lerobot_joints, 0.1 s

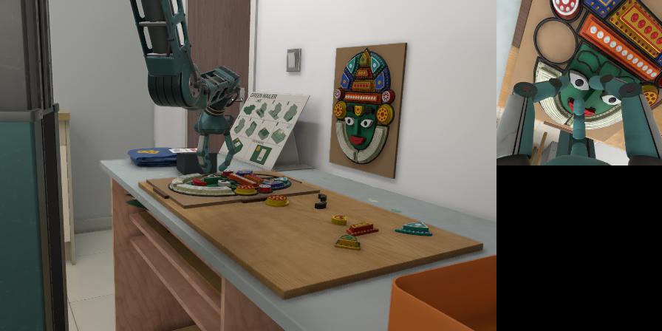R joints -56 17 82 30 -73 128, 284 399 72, 1 0 -100, 27 -96 0, 35, tips 0 -26 153, 22 13 152, -22 13 153. Torso joints 777. Base. Camera 67 -801 302, 25 95 -18, 97 -25 3
{"j1.pos": -56.3, "j2.pos": 17.1, "j3.pos": 82.0, "j4.pos": 30.4, "j5.pos": -72.9, "j6.pos": 128.0, "grip.pos": 24, "thumb_x.pos": 0.0, "thumb_y.pos": -25.9, "thumb_z.pos": 152.7, "index_x.pos": 22.1, "index_y.pos": 12.8, "index_z.pos": 152.3, "middle_x.pos": -22.3, "middle_y.pos": 12.9, "middle_z.pos": 152.6, "t1.pos": 777.3, "forward.pos": 0.0, "left.pos": 0.0, "turn_left.pos": 0.0}

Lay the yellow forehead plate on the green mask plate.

{"j1.pos": -51.3, "j2.pos": 14.4, "j3.pos": 87.9, "j4.pos": 31.9, "j5.pos": -78.2, "j6.pos": 125.5, "grip.pos": 25, "thumb_x.pos": 0.0, "thumb_y.pos": -26.2, "thumb_z.pos": 153.0, "index_x.pos": 23.5, "index_y.pos": 13.4, "index_z.pos": 152.0, "middle_x.pos": -22.6, "middle_y.pos": 12.9, "middle_z.pos": 152.7, "t1.pos": 777.3, "forward.pos": -0.1, "left.pos": 0.0, "turn_left.pos": 0.0}
